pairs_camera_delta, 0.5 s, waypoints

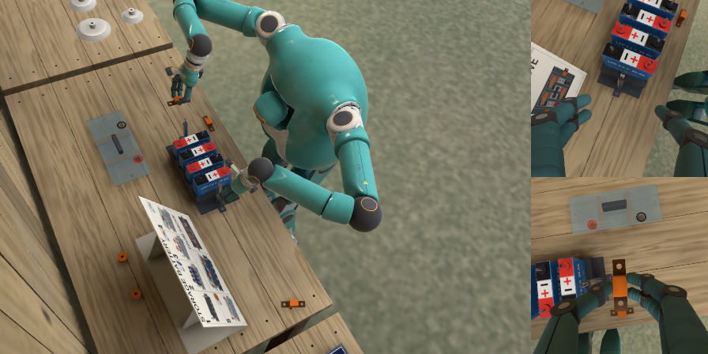R -301 -275 1673, -42 59 69, -39 -80 45, 16, tips 0 -16 145, 12 17 146, -12 17 146. L -102 38 1519, -38 24 89, 66 -60 44, 88, tips 0 58 146, 12 -47 147, -12 -47 147. Base. Camera 1493, 11 -52 -84

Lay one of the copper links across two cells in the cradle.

R: position x=+10 y=+48 z=-35 rotation rx=+4.1 ry=-19.9 rz=-31.2 grip=-15 thumb thumb_x=+0 thumb_y=+15 thumb_z=-7 index index_x=+0 index_y=-12 index_z=-5 middle middle_x=+0 middle_y=-12 middle_z=-5 | L: position x=+83 y=+108 z=-56 rotation rx=+0.5 ry=-7.5 rz=-15.8 grip=-27 thumb thumb_x=+0 thumb_y=-18 thumb_z=+0 index index_x=+0 index_y=+10 index_z=+0 middle middle_x=+0 middle_y=+10 middle_z=+0 | base forward=+0 left=+0 turn_left=+0.0
